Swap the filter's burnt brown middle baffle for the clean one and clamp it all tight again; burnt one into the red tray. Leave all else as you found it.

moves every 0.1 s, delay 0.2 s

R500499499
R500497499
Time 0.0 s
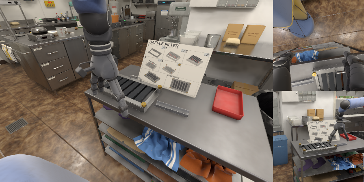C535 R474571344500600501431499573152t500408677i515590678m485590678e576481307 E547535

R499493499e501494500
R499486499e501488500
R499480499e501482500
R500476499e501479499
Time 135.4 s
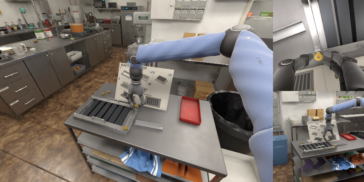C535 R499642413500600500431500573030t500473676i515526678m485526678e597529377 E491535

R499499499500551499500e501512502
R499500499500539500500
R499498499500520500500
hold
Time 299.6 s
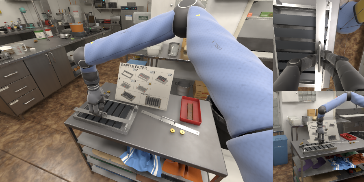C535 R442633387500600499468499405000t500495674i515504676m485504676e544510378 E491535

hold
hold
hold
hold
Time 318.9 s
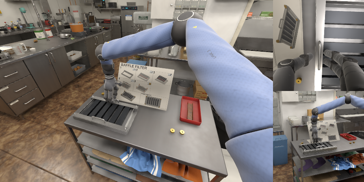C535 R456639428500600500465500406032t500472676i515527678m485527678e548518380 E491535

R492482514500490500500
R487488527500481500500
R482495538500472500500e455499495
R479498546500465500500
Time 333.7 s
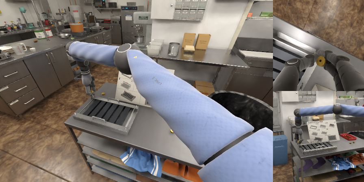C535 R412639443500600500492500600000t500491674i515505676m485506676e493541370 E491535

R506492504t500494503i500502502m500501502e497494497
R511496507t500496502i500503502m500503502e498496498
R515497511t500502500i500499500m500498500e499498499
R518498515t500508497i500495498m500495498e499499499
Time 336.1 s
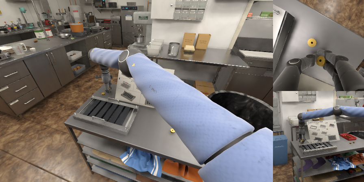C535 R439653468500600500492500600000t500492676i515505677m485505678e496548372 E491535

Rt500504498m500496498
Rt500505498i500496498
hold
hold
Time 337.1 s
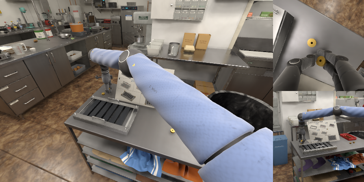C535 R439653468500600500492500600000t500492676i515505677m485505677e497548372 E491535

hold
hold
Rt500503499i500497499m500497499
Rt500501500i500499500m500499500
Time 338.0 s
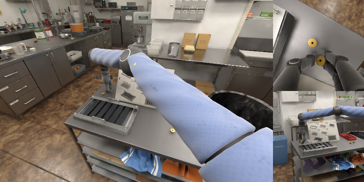C535 R439653468500600500492500600000t500490676i515506677m485507677e497548372 E491535

Ri500510500
Rt500495501
hold
Rt500500501
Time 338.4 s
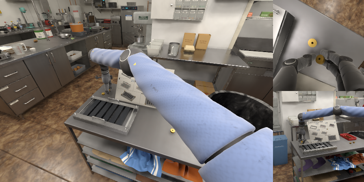C535 R439653468500600500492500600013t500481676i515516677m485516678e497548372 E491535

hold
hold
hold
R501498497500503500500t500492500i500508501m500508501
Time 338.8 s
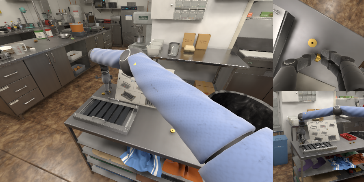C535 R439653468500600500492500600016t500480677i515519678m485518678e497548373 E491535

R502497498500506500500t500488500i500512501m500512501
R502496498500508500500m500511500
R503496498500508500500i500506500
R502497498500508500500e491509496
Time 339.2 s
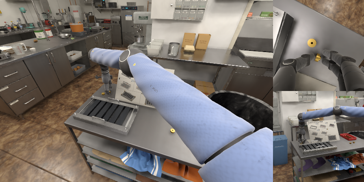C535 R439652468500600500497500600033t500471677i515527678m485526678e496549372 E491535

R502497498500508500500
R502496498500508500500
R502496498500508500500
R502497498500506500500
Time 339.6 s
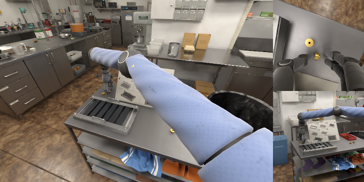C535 R440651469500600500508500600040t500468677i515530678m485530678e495549372 E491535

R503498500500504500500e493507497
R503498501e494505498
R503498502501501499500e492507495
R502498503e491509495
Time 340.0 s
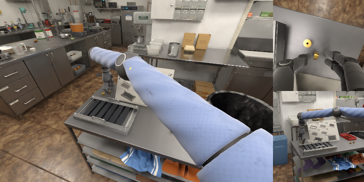C535 R440651470500600499517501599040t500468677i515531678m485530678e493551371 E491535

R502499502e492511496
R502498502e495508497
R502499500e498505499
R502498499500500501500e501503501
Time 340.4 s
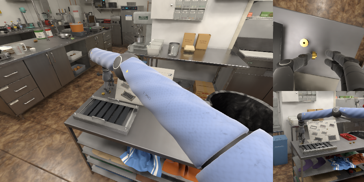C535 R441650472500600500518500598040t500468677i515531678m485530678e490552369 E491535

hold
hold
hold
hold
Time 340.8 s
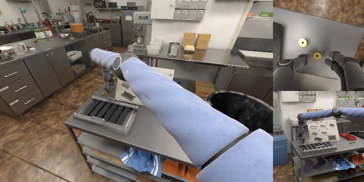C535 R441650473500600500518500598040t500468677i515531678m485530678e491551370 E491535

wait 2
R501502495t500502499i500498499
R500505493t500506499i500496499m500497500
R500505493t500502500i500499500m500499500
R500503495t500504499i500497499m500497499
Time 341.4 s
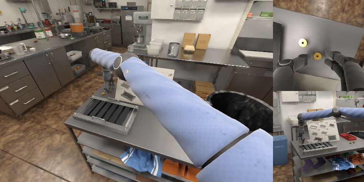C535 R441651473500600500518500598039t500469677i515530678m485530678e491552370 E491535

Rt500501500i500498500m500498500
Rt500503500
Rt500506499i500496500m500496500
Rt500501500i500500501m500499500
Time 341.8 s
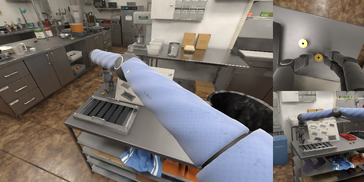C535 R441653472500600500518500598032t500473676i515527677m485527678e492552370 E491535

Rt500502500i500497500m500497500
Rt500503501i500496501m500496501
Ri500495500
Rt500504500i500495500m500496500
Rt500505500i500494500m500494500
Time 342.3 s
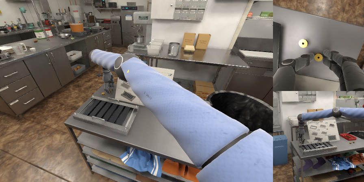C535 R441653472500600500518500598025t500476676i515524678m485524678e492552370 E491535

Rt500502500i500495500m500494500
Rt500499500i500495500m500499500
Ri500494500
Rt500505498i500498499m500496498
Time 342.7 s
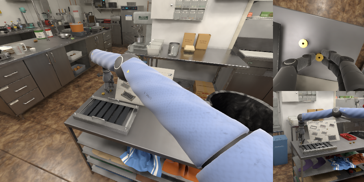C535 R441653472500600500518500598017t500480677i515517678m485520679e492552370 E491535

Rt500509497i500498498m500493498
hold
Ri500496498
Rt500507498m500493498
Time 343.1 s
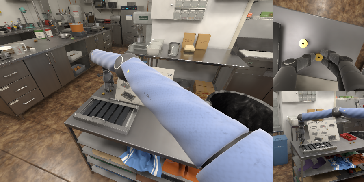C535 R440653472500600500518500598015t500480676i515516678m485519678e492552370 E491535

hold
hold
R502490497
R501482497501499499500
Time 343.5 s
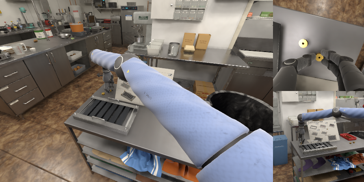C535 R441653472500600500518500598014t500481676i515516678m485519678e492552370 E491535

R501473496501497499500
R499471493500492500500
R499469492500480500500
R498473489499468500500
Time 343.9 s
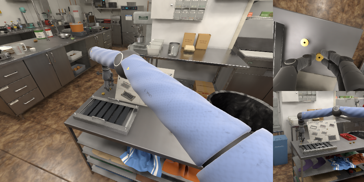C535 R440645472500600501514499599014t500481676i515516678m485519679e493545370 E491535

R497481488499456500500e509466499
R495491486499449500500t500508497i500494498m500491497
R493497486500446500500t500509497i500493498
R492498486500445500500t500510497m500490497
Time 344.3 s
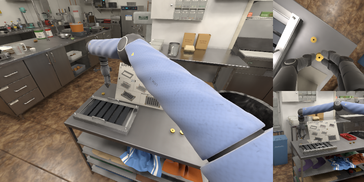C535 R438636469500600500464500593014t500481676i515516678m485519678e498528370 E491535

R492498487500446500500
R492498487500446500500
R492499488499446501500
R492499488499446500500
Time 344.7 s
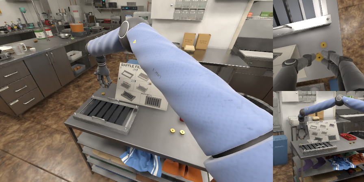C535 R435636464500600500412500548014t500481677i515516678m485519678e499520369 E491535

R492499488500445500500
R491499487500446500500
R492498487500446500500
R492498487500446500500
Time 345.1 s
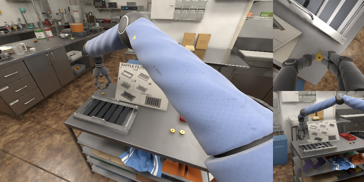C535 R432636459500600500404500471014t500481677i515516678m485519679e499517368 E491535

R492498487500445500500
R492499487499446500500
R491499488499447500500
R491499488500447500500
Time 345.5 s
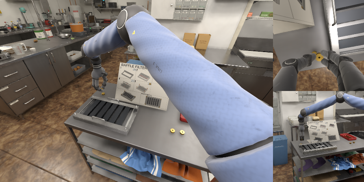C535 R429636455500600500453500411014t500481677i515516678m485519679e499513366 E491535

R492498487500447500500
R492497488500448501500
R492498488500449501500
R493499489500448500500
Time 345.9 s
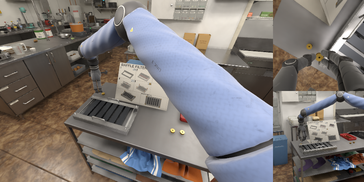C535 R425636450500600500528500404014t500481677i515516678m485519679e497510364 E491535

R492499488500447500500
R492499488500448500500
R493498488500448500500
R492498487500447500500
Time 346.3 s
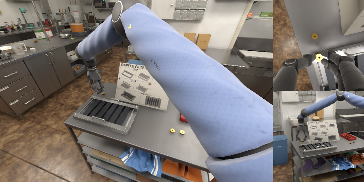C535 R422636446500600500586500449014t500481677i515516678m485519679e496508363 E491535

R492499488500448500500
R492499488500449500500
R494500490499457500500
R495500493499469500500e498510503
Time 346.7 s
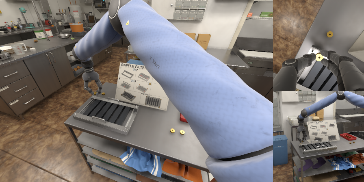C535 R419636441500600500597500523014t500481677i515516678m485519679e494505361 E491535

R497502496500481500500e500515507
R499503497500492500500e501513506
R500503497500497500500t500508497i500495499m500491497
Rt500507497i500496499m500493497
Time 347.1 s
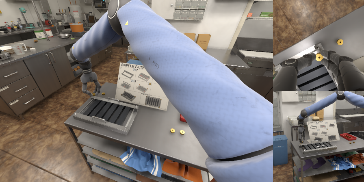C535 R417637439500600500575500566014t500481677i515516678m485519679e494507362 E491535

hold
hold
hold
hold
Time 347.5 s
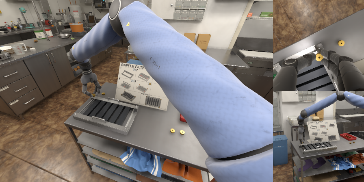C535 R417637438500600500574500567014t500481677i515516678m485519678e494507362 E491535

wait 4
R499498501
hold
hold
hold
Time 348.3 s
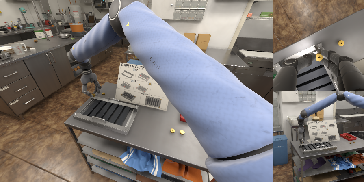C535 R416637439500600500574500567014t500481676i515516678m485519678e494507361 E491535

R497499502500498500500e496512502
R494499505500495500500e492517502
R491500507500494500500e488520501
R490500508501494500500e486520500
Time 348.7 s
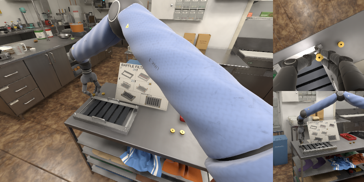C535 R415637440500600500572500570014t500481676i515516678m485519678e493509362 E491535

R493502505501495500500e489519501
R496502502e493517502
R499503500e496515503
R500504499e497515504
